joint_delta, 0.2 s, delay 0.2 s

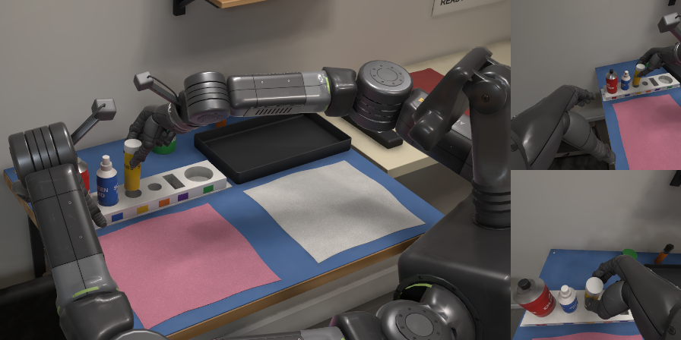R joints 118 2 -95 60 61 -71 111, 737 54 111, 30 40 -87, 80 -61 0, 22, tips 15 27 124, 24 64 125, 5 64 125, -10 42 56, -22 41 51. L joints 117 61 -75 85 103 -72 28, 602 294 191, -6 -45 -89, -99 12 0, 96, tips 15 12 123, 21 -106 124, 4 -106 125, -13 -107 122, -28 -104 102. Torso joints 125. Base. Camera -199 911 880, 52 -67 -53, -77 -64 5

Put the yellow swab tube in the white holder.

R497490498485505493486485t502517495i499492498m500491497r500500500l501499501 L500500500500500500499500 B500500500
